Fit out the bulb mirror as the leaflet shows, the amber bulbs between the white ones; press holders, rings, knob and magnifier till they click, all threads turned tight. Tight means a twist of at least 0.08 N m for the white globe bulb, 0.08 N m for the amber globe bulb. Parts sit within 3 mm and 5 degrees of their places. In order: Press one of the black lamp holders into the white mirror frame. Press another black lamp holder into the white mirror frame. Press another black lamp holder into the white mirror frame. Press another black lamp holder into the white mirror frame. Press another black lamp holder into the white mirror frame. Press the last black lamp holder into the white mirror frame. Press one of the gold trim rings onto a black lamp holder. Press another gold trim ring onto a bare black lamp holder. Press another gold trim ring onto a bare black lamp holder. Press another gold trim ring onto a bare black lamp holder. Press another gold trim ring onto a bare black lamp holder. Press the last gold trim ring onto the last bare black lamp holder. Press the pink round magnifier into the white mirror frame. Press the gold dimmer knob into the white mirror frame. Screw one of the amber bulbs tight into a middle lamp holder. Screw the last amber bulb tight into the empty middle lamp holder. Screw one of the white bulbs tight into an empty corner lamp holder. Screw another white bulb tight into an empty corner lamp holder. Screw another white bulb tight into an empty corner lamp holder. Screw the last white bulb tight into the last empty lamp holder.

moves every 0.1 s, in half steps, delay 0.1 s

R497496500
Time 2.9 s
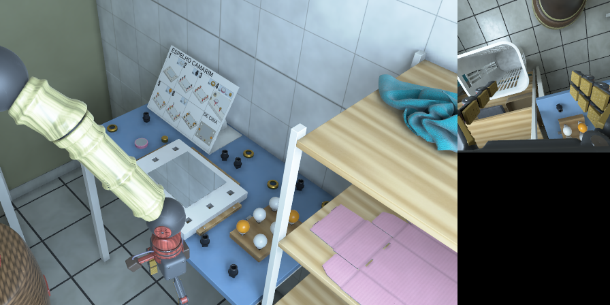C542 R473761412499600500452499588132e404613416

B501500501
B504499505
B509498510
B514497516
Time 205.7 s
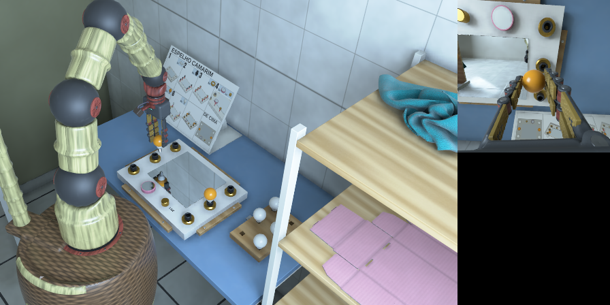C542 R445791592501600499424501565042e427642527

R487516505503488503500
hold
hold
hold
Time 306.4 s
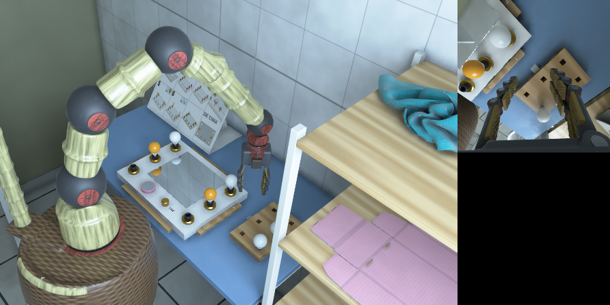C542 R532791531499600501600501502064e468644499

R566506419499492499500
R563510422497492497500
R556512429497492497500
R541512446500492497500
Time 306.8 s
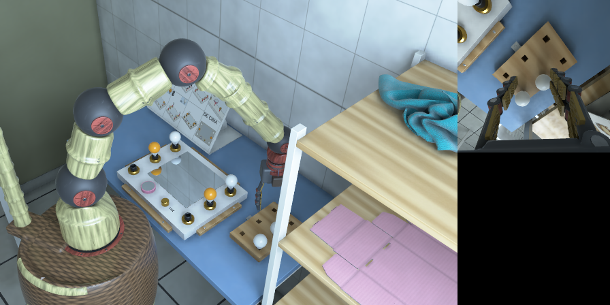C542 R546793514499600500600501508064e476648491

R527512465500492497500
R511506483
R501500496499498499500
R497496500
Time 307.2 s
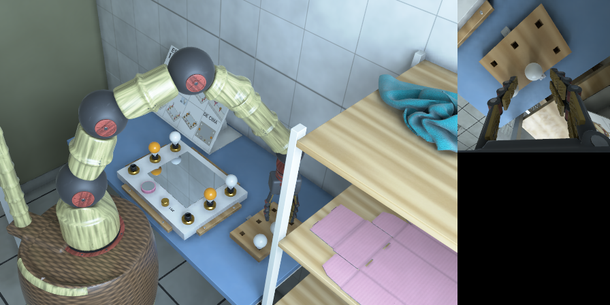C542 R551796508500600501599500512064e481651488

hold
R497502500
R499522499
R497544500
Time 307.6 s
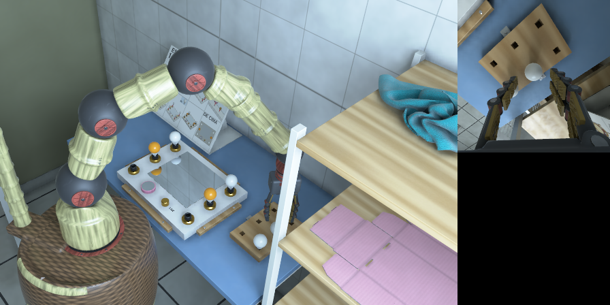C542 R551797508500600500599500512064e481651488

R497550500
R497544500
R497534497
R496528499
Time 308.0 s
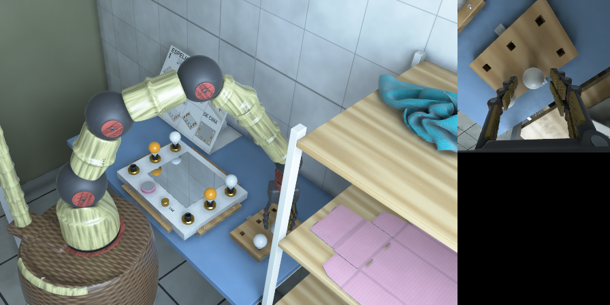C542 R551809508499600500599501512064e487658490

R497514500
hold
R499496499
hold
R497498497500500500475
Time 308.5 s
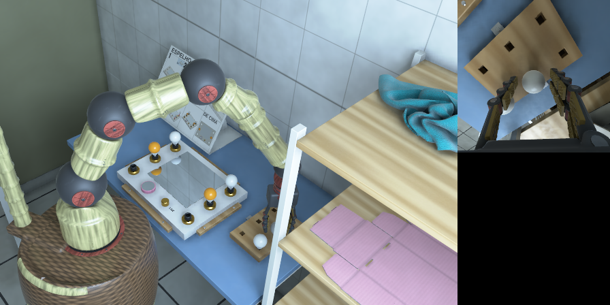C542 R551811508500600500599500512064e488660490

hold
hold
hold
hold
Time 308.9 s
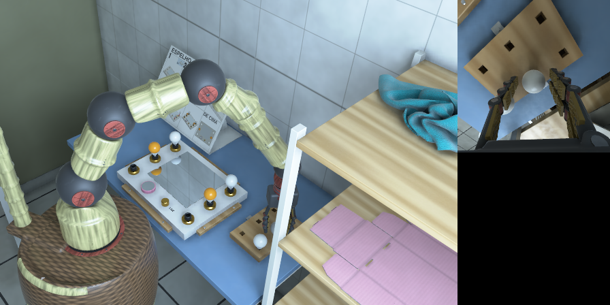C542 R551811508500600500599500512060e488660490

hold
hold
hold
R497492500500498500500
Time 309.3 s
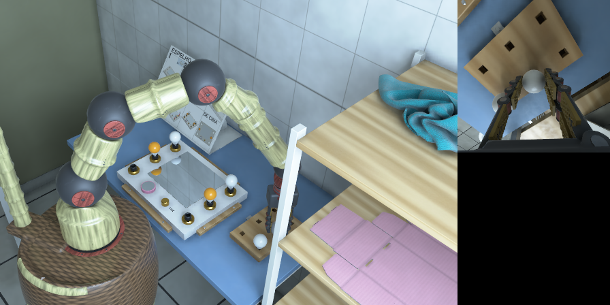C542 R551811508500600500599500512042e488660490

R497476500500486500500
R496460499499472499500
R484454499499466499500
R468456503500464500500
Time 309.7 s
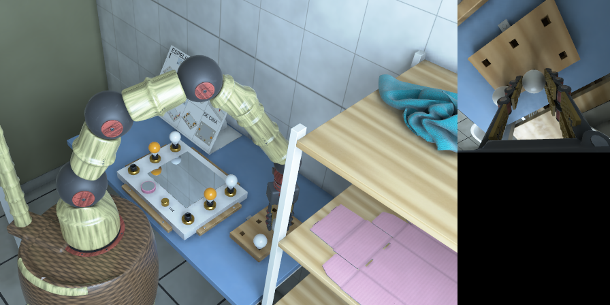C542 R551806508500600500597500526042e486657490

R441462508500464500500
R418466512500466500500
R407472513499466501500
R404474513500466503500
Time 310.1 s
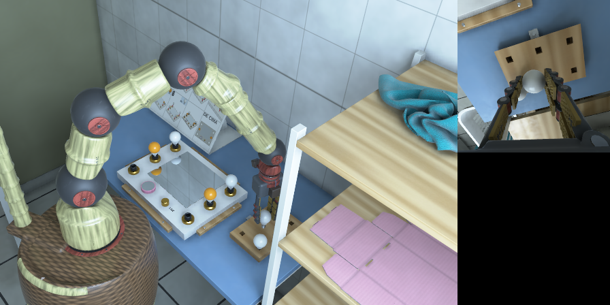C542 R537798510501600500586499551042e476648489

R403478512500466503500
R406480512500466503500
R404482513500466503500
R402484513500466503500
